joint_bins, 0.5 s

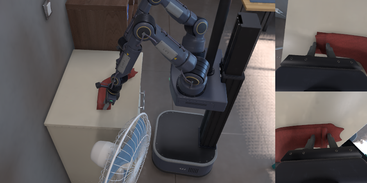R joints -30 60 -12 96 -15 33 80, 457 -20 244, 1 0 -100, -69 -72 -1, 43. L joints -14 51 -31 109 -34 -2 40, 519 265 245, 39 8 -92, 21 -98 0, 33. Torso joints 539. Base. Camera 195 1142 1323, 11 -68 -73, -99 -16 0

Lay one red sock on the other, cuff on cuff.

128 132 129 123 129 129 128 80 128 128 128 128 128 128 128 77 128 128 128 128
